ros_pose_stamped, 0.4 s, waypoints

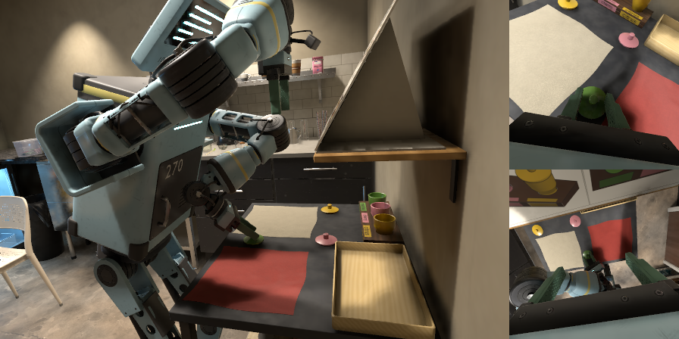R 427 -70 398, 0 0 -100, 0 -100 0, 110. L 302 3 32, 65 30 -70, 42 -91 0, 40. Base. Camera 565 -802 438, -28 93 -24, 96 26 -9
right_pose: {position: {x: 0.4266, y: -0.0703, z: 0.3976}, orientation: {x: -1.000, y: 0.000, z: 0.001, w: 0.001}}
right_gripper: {position: 0.1100}
left_pose: {position: {x: 0.3019, y: 0.0025, z: 0.0322}, orientation: {x: -0.900, y: -0.199, z: -0.380, w: 0.086}}
left_gripper: {position: 0.0403}
base: {forward: 0.0000, left: 0.0000, turn_left: 0.000}

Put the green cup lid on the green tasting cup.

left_pose: {position: {x: 0.3011, y: 0.0023, z: 0.0321}, orientation: {x: -0.900, y: -0.198, z: -0.379, w: 0.085}}
left_gripper: {position: 0.0082}
base: {forward: -0.0001, left: 0.0001, turn_left: 0.000}
